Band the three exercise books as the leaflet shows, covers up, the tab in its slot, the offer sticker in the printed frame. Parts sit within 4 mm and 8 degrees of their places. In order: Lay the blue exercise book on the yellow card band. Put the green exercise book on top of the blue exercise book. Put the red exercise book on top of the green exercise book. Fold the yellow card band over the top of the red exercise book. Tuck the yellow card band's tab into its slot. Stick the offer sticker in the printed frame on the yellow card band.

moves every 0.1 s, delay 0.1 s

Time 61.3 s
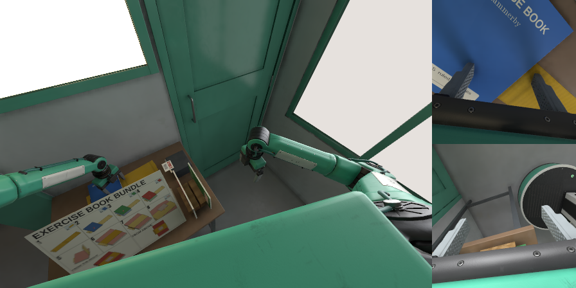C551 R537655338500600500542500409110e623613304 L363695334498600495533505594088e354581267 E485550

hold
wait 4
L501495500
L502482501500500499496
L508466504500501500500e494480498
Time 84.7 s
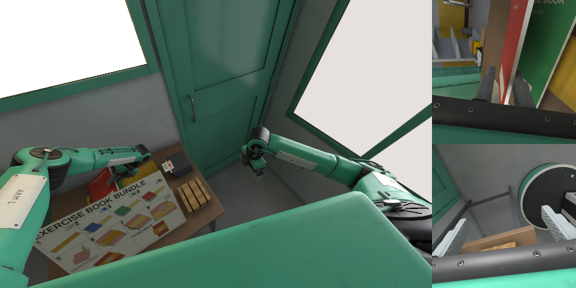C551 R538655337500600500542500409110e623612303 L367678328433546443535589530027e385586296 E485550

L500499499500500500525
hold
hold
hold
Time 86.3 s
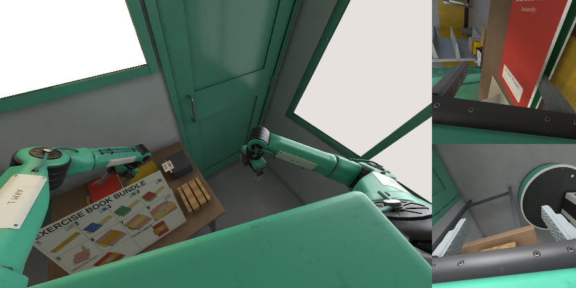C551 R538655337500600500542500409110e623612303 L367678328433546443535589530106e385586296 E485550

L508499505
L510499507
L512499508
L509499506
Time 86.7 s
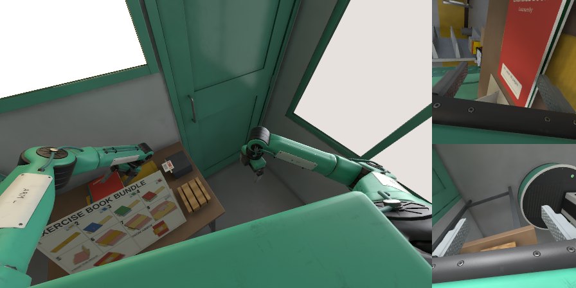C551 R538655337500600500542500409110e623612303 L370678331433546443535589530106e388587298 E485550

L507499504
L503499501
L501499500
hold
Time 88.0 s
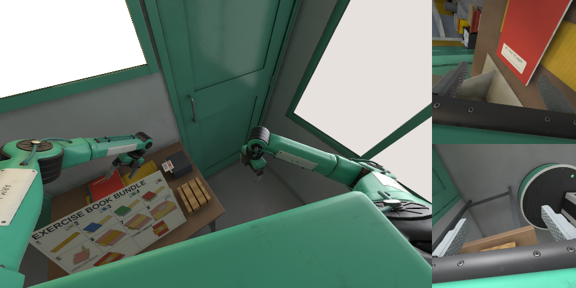C551 R538655337500600500542500409110e623612303 L381670333449558437536581546106e385580298 E485550

L522509501510483494500
L520509502510484494500
L519509504510484494500
L518508506511484495500
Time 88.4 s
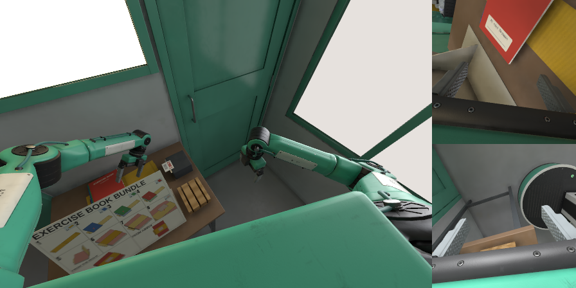C551 R538655337500600500542500409110e623612303 L390674334470571436529571564106e383583296 E485550

L517509507511484496500
L516509507511484497500
L514509509512484497500e495502496
L513508510512484498500
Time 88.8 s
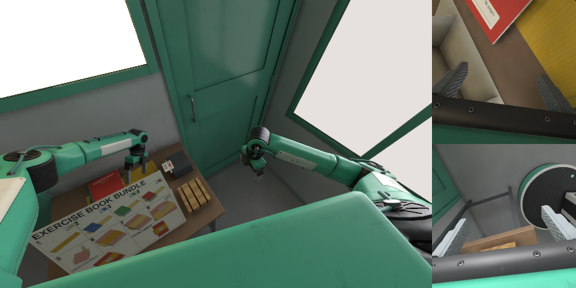C551 R538655337500600500542500409110e623612303 L397678338488581443515558580106e380585293 E485550

L512507512512483499500
L512508513512483499500
L509508514512484500500
L507508514512484500500
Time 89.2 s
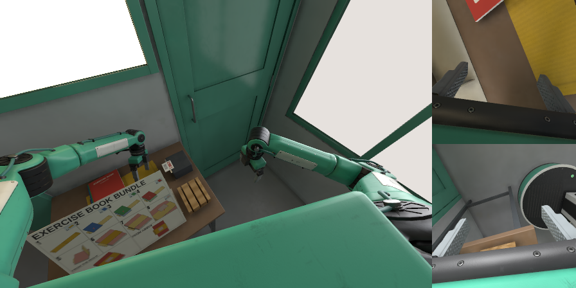C551 R538655337500600500542500409110e623612303 L402681344501590456495544590106e377585291 E485550

L507508516512484501500
L506507517511484502500
L504507518511484503500
L502507519511484503500e502502501
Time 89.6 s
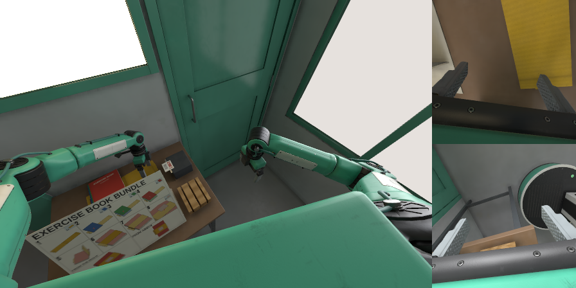C551 R538655337500600500542500409110e623612303 L404685351507596472473529592106e376587289 E485550

L501507520511484504500e504502503
L500507521511484505500e505501504
L499507521511484506500
L498506521511485506500
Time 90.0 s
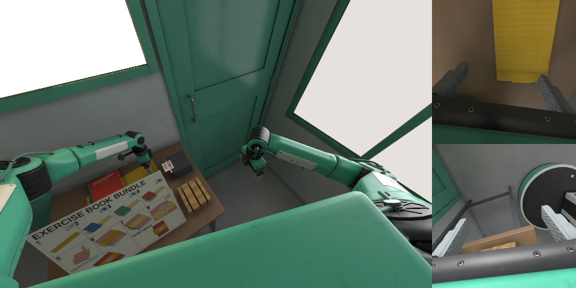C551 R538655337500600500542500409110e623612303 L404688360505599489450512586106e376587289 E485550

L498504518509487504500
L499503512506491503500
L499501506503495502500
hold
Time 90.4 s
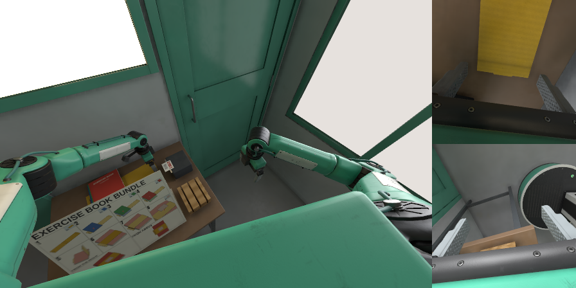C551 R538655337500600500542500409110e623612303 L404690367500600500436500577106e378588290 E485550

hold
hold
L501506498501500500496
L501512498
L501514498
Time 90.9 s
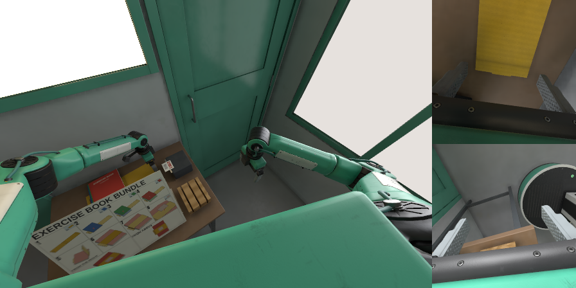C551 R538655337500600500542500409110e623612303 L404691367500600501435499576102e379589291 E485550

L501510499
L501507498
L500504498
hold
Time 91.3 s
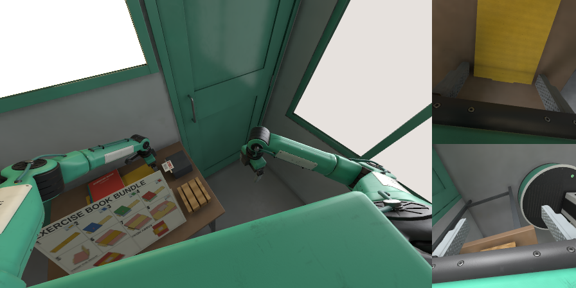C551 R538655337500600500542500409110e623612303 L404696367500600501435500576102e381592291 E485550

hold
hold
L499502499500500501481
hold
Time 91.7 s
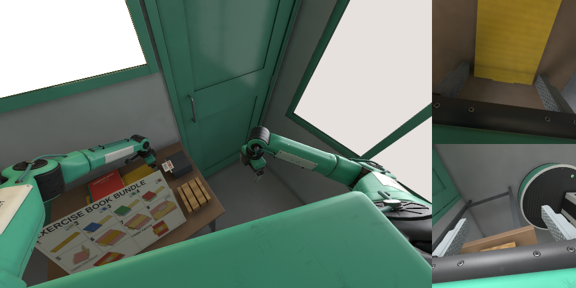C551 R538655337500600500542500409110e623612303 L404696367500600501435500576102e381592291 E485550

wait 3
L499502498500500500493
L499502498500500500504
hold
L499502498500500501500
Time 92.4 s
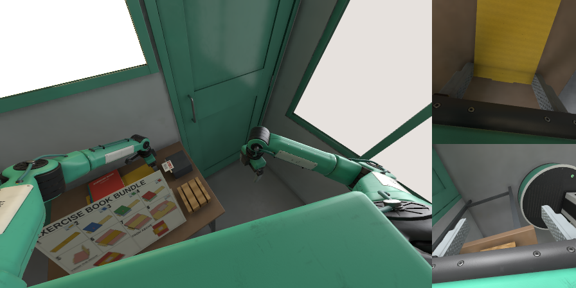C551 R538655337500600500542500409110e623612303 L404696367500600501435500576089e381592291 E485550

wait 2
L499498498501500500500
L498491498502500498500
L496477497505500495500e480485490
L495465495507500492500
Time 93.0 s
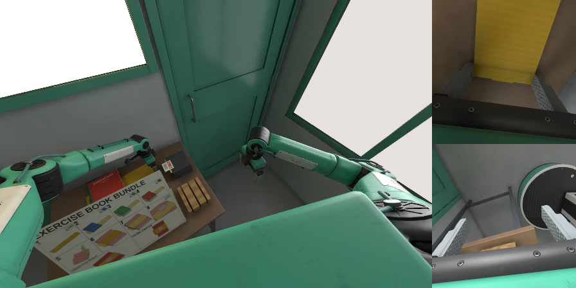C551 R538655337500600500542500409110e623612303 L404695367501600501435500576089e379591290 E485550

L491457491509500490500
L488455489511500487500
L485458488512500485500
L485463488513500484500e466490457
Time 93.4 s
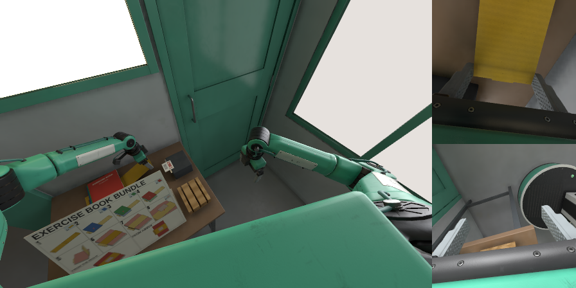C551 R538655337500600500542500409110e623612303 L401679364515598514435499576089e364583278 E485550

L485470487513500485500e472495458
L485473487513500485500
L485477486513500485500
L483478485513500484500
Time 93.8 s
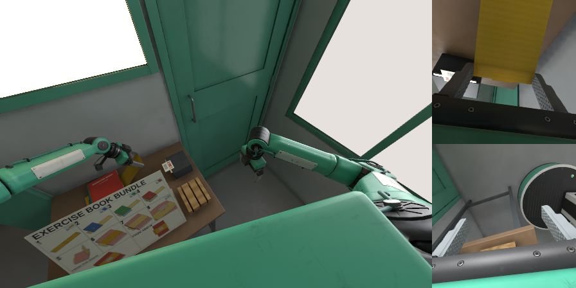C551 R538655337500600500542500409110e623612303 L395666359536588532435499576089e352581260 E485550

L482480484513500485500
L481482483513500485500
L480485483513500485500
L479487482512500485500
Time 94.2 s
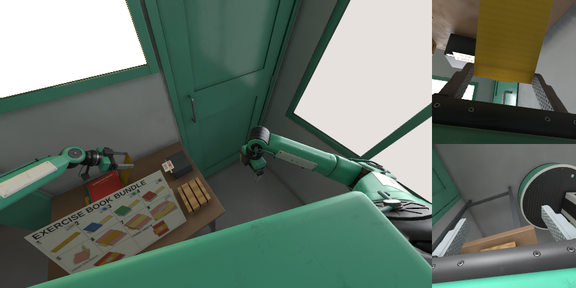C551 R538655337500600500542500409110e623612303 L388658353554570547435499576089e346585242 E485550

L479488482512500486500
L481490483512500487500
L487493488508500491500
L495498495e503510495
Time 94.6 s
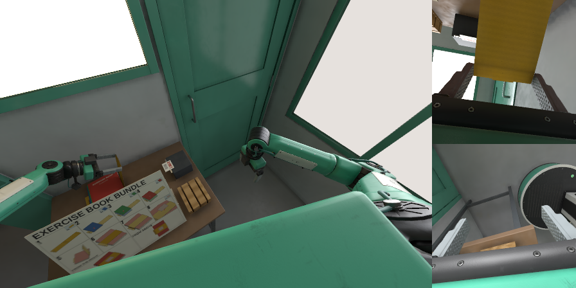C551 R538655337500600500542500409110e623612303 L379652346566548557435500576089e345590229 E485550

L506503504497500505500
L515508511492500510500
L520509516489501514500
L521511516488501516500
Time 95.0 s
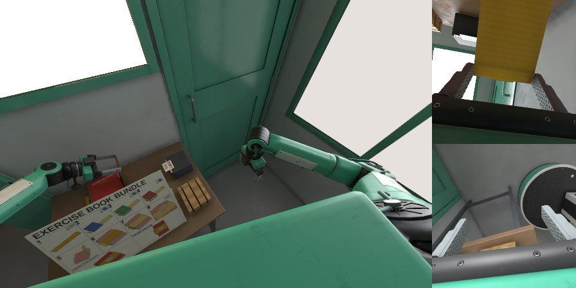C551 R538655338500600500542500409110e623612304 L381653348565552556435500576089e346591230 E485550

L519513515488500516500
L519515515488500516500
L518516514487500516500
L518517514487500517500
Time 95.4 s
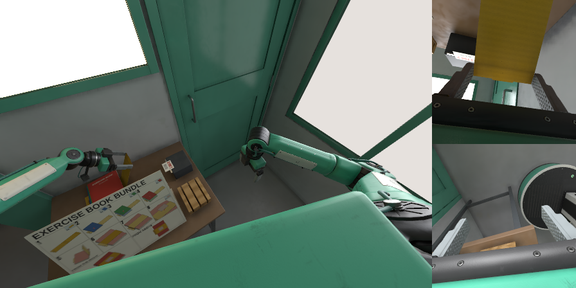C551 R538655337500600500542500409110e623612303 L389659355551573544435500576089e347586244 E485550

L517520513488500516500
L516522512488500516500
L515524511488500516500e525499546
L514524510488500515500e529501547
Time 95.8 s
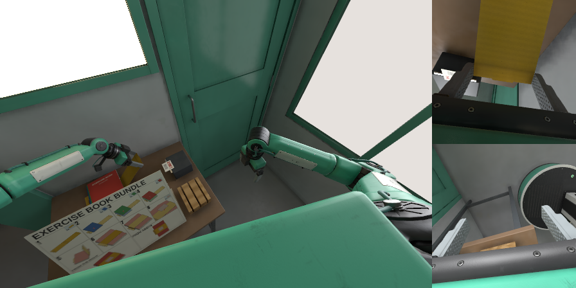C551 R538655337500600500542500409110e623612303 L396668360533590529435499576089e353584262 E485550

L511520508490501512500
L508514505493501509521
L505507502496500505500
hold
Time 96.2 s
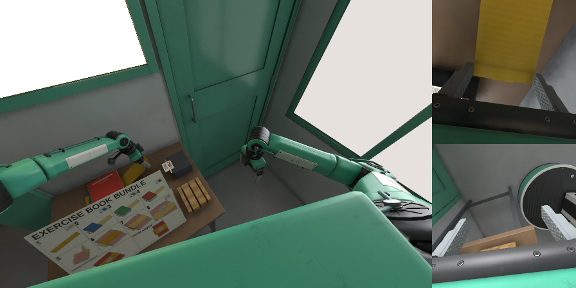C551 R538655337500600500542500409110e623612303 L400677364516598514435499576101e363584276 E485550

hold
hold
hold
hold
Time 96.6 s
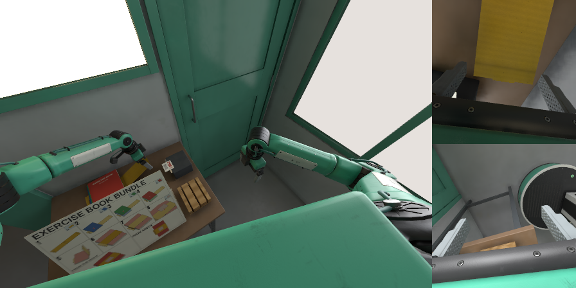C551 R538655337500600500542500409110e623612303 L401678364514598513435500576110e364585278 E485550

L499499498499500502500
L497498497497500504500
L495498496494500507500
L494498495492500509500
L496498496493501508500
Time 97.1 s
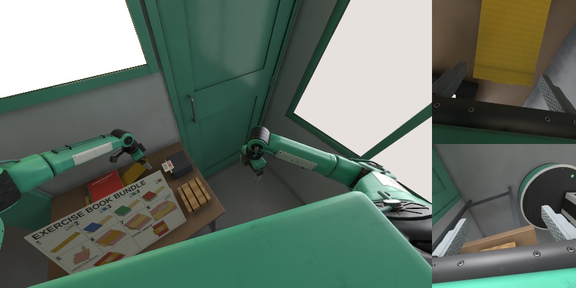C551 R538655337500600500542500409110e623612303 L400678364509599508435500576110e366584280 E485550

L496498496495502506500
L498499497497508503500
L499499498499516501500
L500499499500528500500e503498504
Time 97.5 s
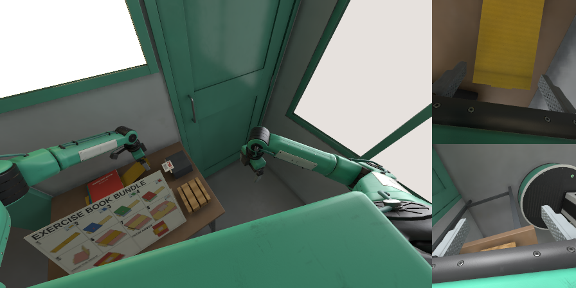C551 R538655337500600500542500409110e623612303 L398678362501600500439500579110e368583283 E485550

L500499499500538500500
L500498499500544500500
L500499498500545500500e502500502
L500499499500545499500
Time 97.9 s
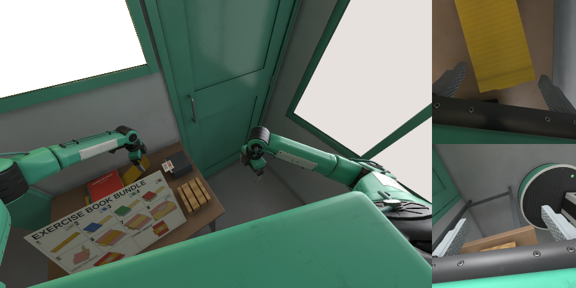C551 R538655337500600500542500409110e623612303 L398677362500600500485500599110e369582284 E485550

L500499499500544499500
L500500498500544500500e503500504
L500499499500542500500
L501498499500534500500
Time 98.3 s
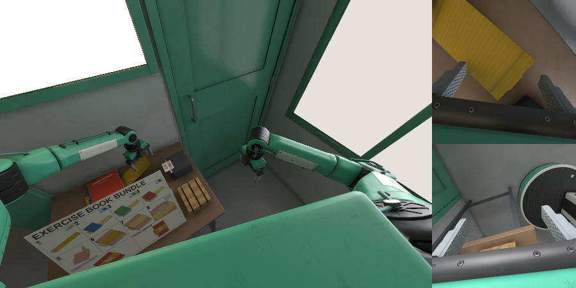C551 R538655337500600500542500409110e623612303 L398678362501600500548500588110e369581284 E485550

L500500498500524500500
L496504495500512500500
L491507492
L485509487
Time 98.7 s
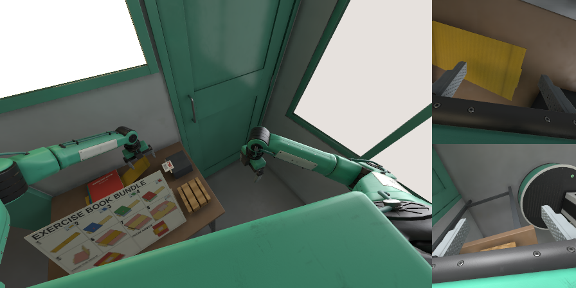C551 R538655337500600500542500409110e623612303 L398678362500600500576500565110e368581284 E485550

L482507484e491500490
L480490483
L479470483500500500500
L476458480
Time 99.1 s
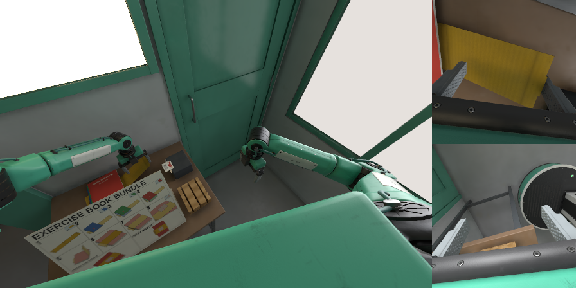C551 R538655337500600500542500409110e623612303 L391680356500600500576500565110e364581278 E485550

L473458477
L470461475e477477471
L467464473e478477468
L464470470
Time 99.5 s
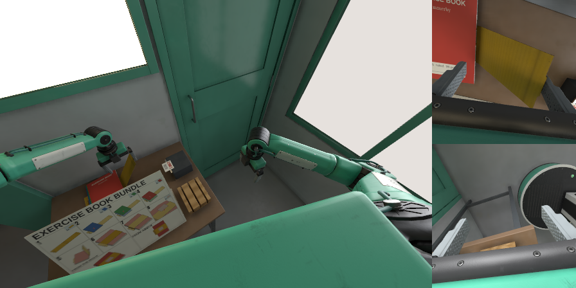C551 R538655337500600500542500409110e623612303 L380663347500600501576499564110e353571266 E485550

L462476468
L462489467
L464502469
L467520472
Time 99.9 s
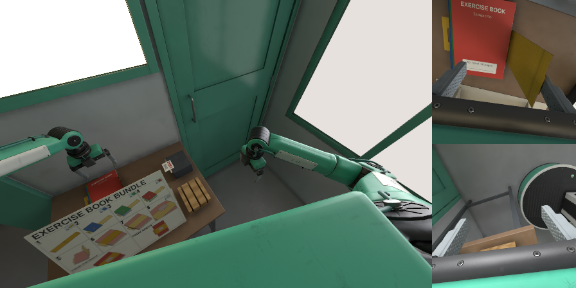C551 R538655337500600500542500409110e623612303 L364653335501600501576499564110e345565250 E485550

L470533475e497508487
L473542477499500500500e499510492
L477542480e501513497
L483542483e503516501
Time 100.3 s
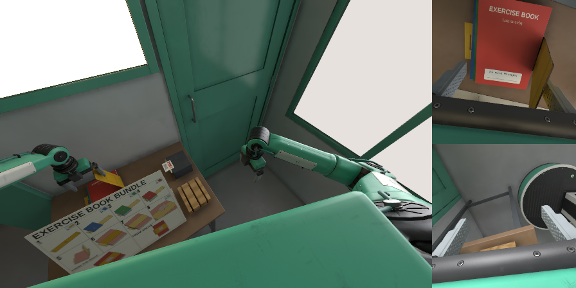C551 R538655337500600500542500409110e623612303 L351665324501600500576499564110e343567242 E485550

L488540487500500501500e504515505
L492536491499500502500
L494528494498500503500
L497519496498500503500
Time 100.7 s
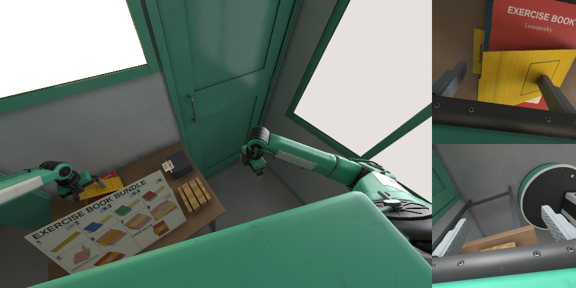C551 R538655337500600500542500409110e623612304 L345683319500600499576501565110e344574243 E485550

L498512496498500503500
hold
L500501498
hold
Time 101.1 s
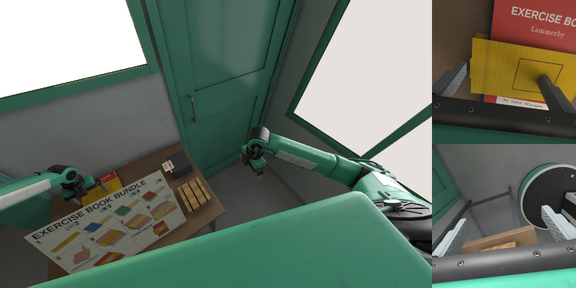C551 R538655337500600500542500409110e623612303 L344689317497600496576505564110e345577246 E485550

hold
hold
L501498500499500501500
L501497501498500503500
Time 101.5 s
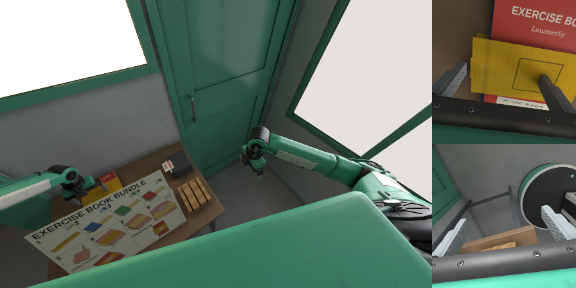C551 R538655337500600500542500409110e623612303 L344689317497600496576505564110e345577246 E485550

L501496502498500504500
L502496503498500504500
L503497503
L505499503
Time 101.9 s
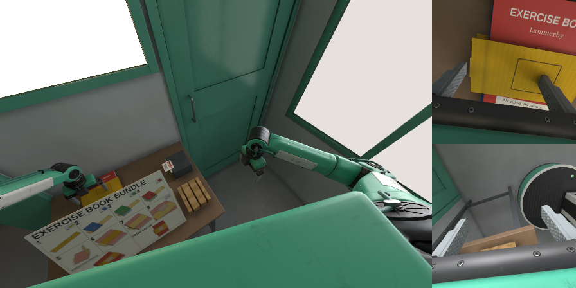C551 R538655337500600500542500409110e623612303 L344688318492600494576510564110e346577248 E485550

L504502502501500499500
L504505502503500497500
L502507500504500496500
L501508499504500495500
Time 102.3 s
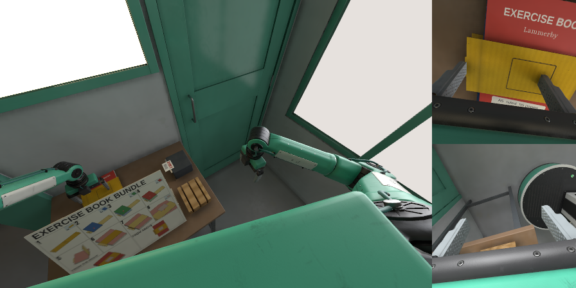C551 R538655337500600500542500409110e623612303 L345689319494600495576508564110e346577248 E485550

L500507498503500496500
L499506497502500497500
L497505495
L496505494500500500497
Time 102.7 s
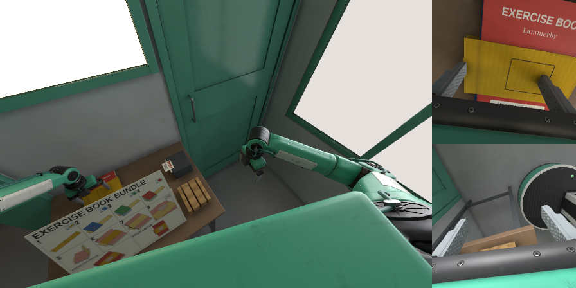C551 R538655338500600500542500409110e623612304 L345691320500600501576499565110e345579246 E485550

L494505493
L493505491499499501500
L494506492499500500500
L494507493500500499500
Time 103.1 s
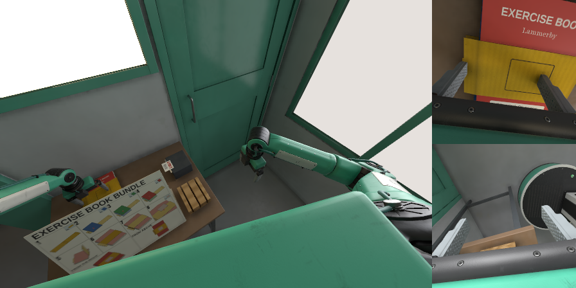C551 R538655337500600500542500409110e623612303 L343691318502600503576497565107e344579244 E485550

L496508494501500497500
L497508494503500496493
L499508496503500496500
L499508496502500497500
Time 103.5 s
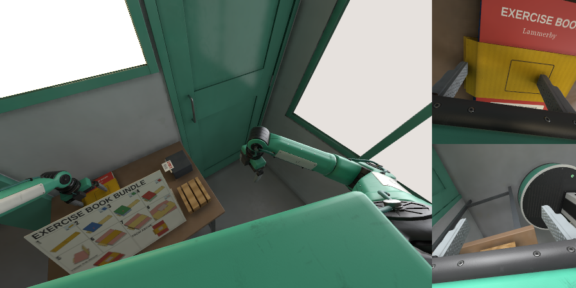C551 R538655337500600500542500409110e623612303 L343692318507599507576490564101e344580241 E485550

L500507497501500498500
hold
L500506497
hold
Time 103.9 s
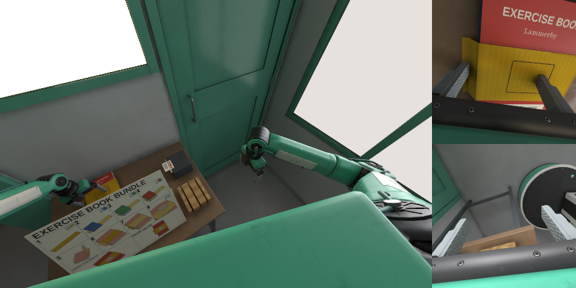C551 R538655338500600500542500409110e623612304 L343693318512599511575484564102e344581240 E485550

hold
L499505497498500502500
L499504496497500503508
L498503496495500505500e502497511
L497501496494500506500
